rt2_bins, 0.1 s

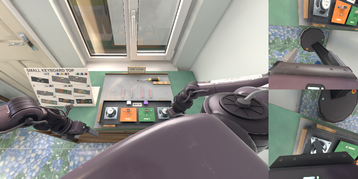R 202 -375 72, 0 0 -100, 12 99 0, 14. L 330 122 175, -26 -25 -93, -46 -82 35, 110. Base. Head -30 55. Camera 117 -38 732, 49 -29 -82, -50 -87 0

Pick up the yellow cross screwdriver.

0 131 127 134 128 127 139 154 128 128 128 128 128 128 0 128 128 128 128 128
